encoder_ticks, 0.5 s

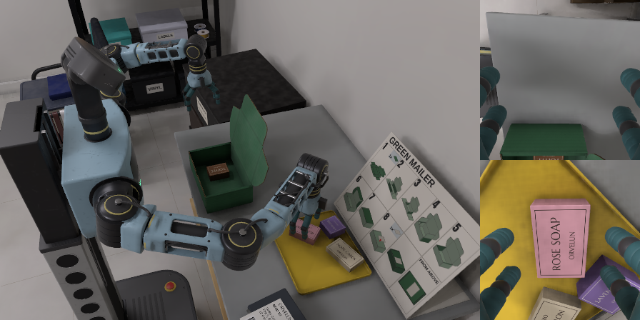R joints 79 29 -78 71 79 -93 -2, 570 -169 839, 0 0 -100, 73 68 0, 72, tips 19 -44 131, 19 44 131, -19 44 131, -19 -43 131. L joints 69 89 -57 115 93 -100 -151, 390 408 936, 3 1 -100, 100 6 3, 95, tips 18 56 131, 19 -56 131, -19 -56 131, -19 56 131. Torso joints 606. Base. Camera 173 -907 1815, 20 72 -66, 96 -28 -2
2948,2384,1155,2860,2944,995,2022,72,19,-44,131,19,44,131,-19,44,131,-19,-43,131,2833,3064,1397,3356,3110,916,332,95,18,56,131,19,-56,131,-19,-56,131,-19,56,131,606,0,0,2048

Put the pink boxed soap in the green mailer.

2910,2378,1146,2847,2921,1037,2019,53,19,-33,131,19,32,131,-19,32,131,-19,-32,131,2833,3064,1397,3356,3111,916,332,96,18,56,131,19,-56,131,-19,-56,131,-19,56,131,606,0,0,2048
